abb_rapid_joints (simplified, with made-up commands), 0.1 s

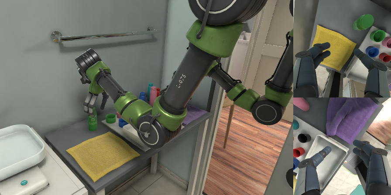R joints -14 -2 121 10 -82 144, 494 -129 150, 14 -20 -97, -68 -73 5, 55, tips 0 -37 145, 12 35 147, -12 35 147. L joints 14 14 103 35 -99 113, 570 293 156, 8 10 -99, 47 -88 -5, 59, tips 0 39 146, 12 -37 146, -12 -37 146. Torso joints 609. Base. Camera -176 597 581, 72 -55 -41, -59 -81 5
T_ROB_R: MoveAbsJ [-14.2,-1.7,121.2,10.1,-81.7,143.6], v10, fine, tool0;
T_ROB_R: g_MoveTo 54.7;
T_ROB_R: Set_thumb [0.0,-36.6,145.4];
T_ROB_R: Set_index [11.5,35.3,146.8];
T_ROB_R: Set_middle [-11.5,35.3,146.8];
T_ROB_L: MoveAbsJ [14.3,14.3,103.4,34.8,-99.2,112.7], v10, fine, tool0;
T_ROB_L: g_MoveTo 59.4;
T_ROB_L: Set_thumb [0.0,39.1,145.6];
T_ROB_L: Set_index [11.5,-37.4,146.5];
T_ROB_L: Set_middle [-11.5,-37.4,146.5];
Set_torso [608.8];
Set_base [0.0,0.0,0.0];

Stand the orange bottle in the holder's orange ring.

T_ROB_R: MoveAbsJ [-13.5,-1.1,120.6,10.5,-81.7,142.9], v30, fine, tool0;
T_ROB_R: g_MoveTo 54.6;
T_ROB_R: Set_thumb [0.0,-36.2,145.6];
T_ROB_R: Set_index [11.5,35.0,147.1];
T_ROB_R: Set_middle [-11.5,35.0,147.1];
T_ROB_L: MoveAbsJ [14.0,14.9,102.6,34.6,-98.9,112.7], v40, fine, tool0;
T_ROB_L: g_MoveTo 60.2;
T_ROB_L: Set_thumb [0.0,39.6,145.1];
T_ROB_L: Set_index [11.5,-38.6,146.5];
T_ROB_L: Set_middle [-11.5,-38.6,146.5];
Set_base [0.1,0.0,0.0];
